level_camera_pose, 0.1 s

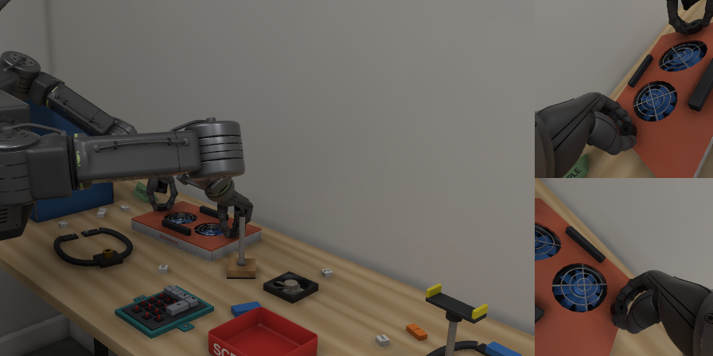R -65 585 1389, -1 100 -1, 65 1 76, 18, tips 11 24 104, 21 55 105, 6 55 105, -8 34 50, -18 33 46. L -248 586 1542, -1 100 -1, -87 -1 -50, 18, tips 13 -24 104, 20 -55 106, 5 -55 105, -8 -33 50, -18 -33 45. Base. Camera 629, 1 31 95, 100 -3 0
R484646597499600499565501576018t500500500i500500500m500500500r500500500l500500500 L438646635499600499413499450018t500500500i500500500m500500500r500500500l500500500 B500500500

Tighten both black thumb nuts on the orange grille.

R484646598499600500593501537004t503515495i499494498m499491497r500500499l500501498 L438646635500600500400500494004t502485495i499508498m500507497r500500499l500500499
